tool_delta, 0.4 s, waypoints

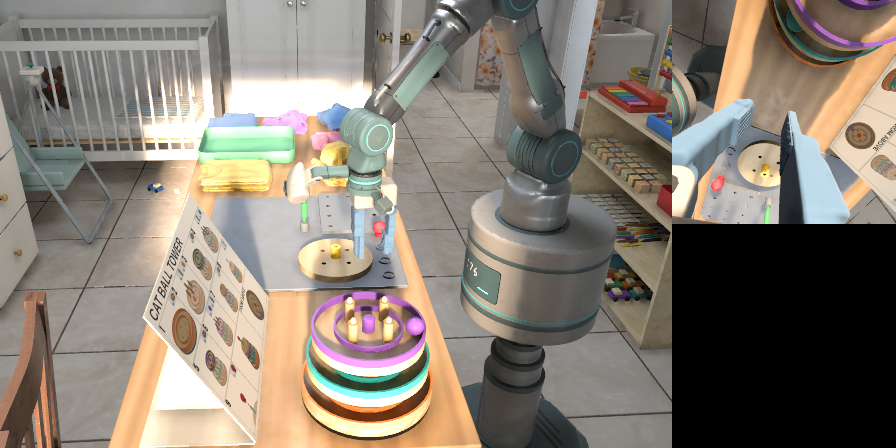R 60 644 1097, 0 100 0, -98 0 -18, 38. Base. Camera 823, 0 47 88, 100 -1 0

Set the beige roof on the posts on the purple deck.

R355515542501500479500 B500500500
